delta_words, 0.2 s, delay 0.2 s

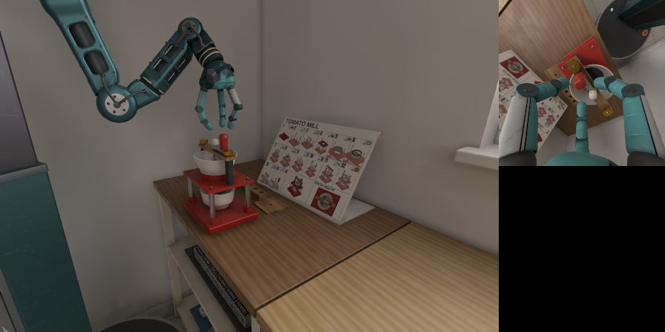R -81 116 716, 3 100 -3, -86 4 52, 46, tips 0 -31 152, 27 15 153, -28 16 152. Base. Camera 420, 0 32 95, 100 1 0

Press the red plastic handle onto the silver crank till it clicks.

R up 32 away 1 tipaway 0 close 1t500500500i500500499m500500500 B500500500
